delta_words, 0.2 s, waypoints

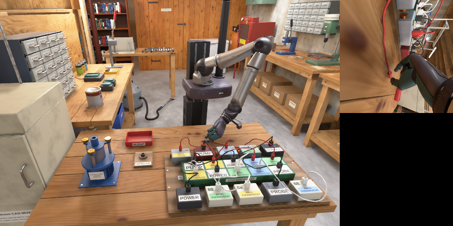R 201 642 943, -76 64 10, -13 0 -99, 11, tips 15 29 124, 15 65 125, 6 44 74, -10 40 66, -22 39 60. Base. Camera 670, -1 45 89, 100 1 0

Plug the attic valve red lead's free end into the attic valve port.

R down 14 tipaway 0 close 1t500500500i499501500m500500500r500500500l500500500 B500500500
